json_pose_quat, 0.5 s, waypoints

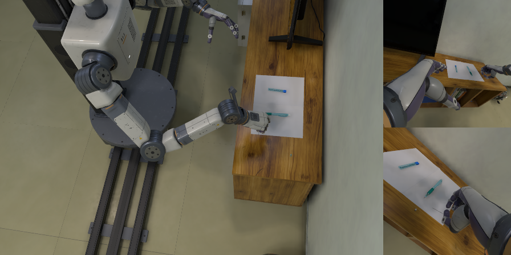R 641 -166 474, 5 8 -100, 98 18 6, 0, tips 18 37 106, 19 57 108, 6 43 74, -10 40 66, -21 39 60. L 458 176 598, 24 -79 -57, -97 -23 -8, 96, tips 15 12 123, 21 -106 124, 4 -106 125, -13 -107 122, -28 -104 102. Base. Camera 640 -864 1856, -17 43 -89, 98 16 -12
{"right": {"position": [0.641, -0.166, 0.474], "rotation": [0.006, -0.637, -0.770, -0.045], "gripper": 0.000, "thumb": [0.018, 0.037, 0.106], "index": [0.019, 0.057, 0.108], "middle": [0.006, 0.043, 0.074], "ring": [-0.010, 0.040, 0.066], "little": [-0.021, 0.039, 0.060]}, "left": {"position": [0.458, 0.176, 0.598], "rotation": [0.258, 0.684, -0.562, 0.386], "gripper": 0.096, "thumb": [0.015, 0.012, 0.123], "index": [0.021, -0.106, 0.124], "middle": [0.004, -0.106, 0.125], "ring": [-0.013, -0.107, 0.122], "little": [-0.028, -0.104, 0.102]}, "base": [0.000, 0.000, 0.000]}

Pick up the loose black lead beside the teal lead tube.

{"right": {"position": [0.643, -0.167, 0.436], "rotation": [0.005, -0.638, -0.768, -0.049], "thumb": [0.018, 0.036, 0.106], "middle": [0.006, 0.044, 0.073]}, "left": {"position": [0.458, 0.177, 0.598], "rotation": [0.258, 0.684, -0.562, 0.387]}}
